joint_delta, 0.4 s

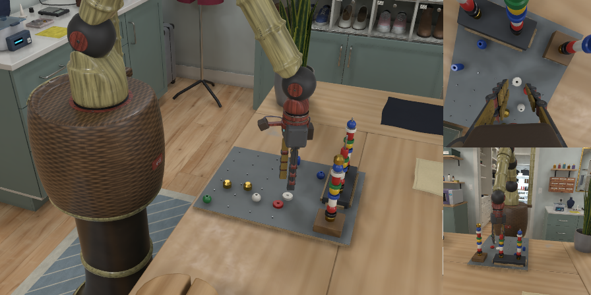R joints 0 27 34 87 0 33 -23, 605 -4 82, -1 0 -100, 38 -93 0, 41. Torso joints 378. Base. Camera 800 -1042 833, -30 79 -53, 94 35 0

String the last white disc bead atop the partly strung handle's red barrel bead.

R500527509486500479501500
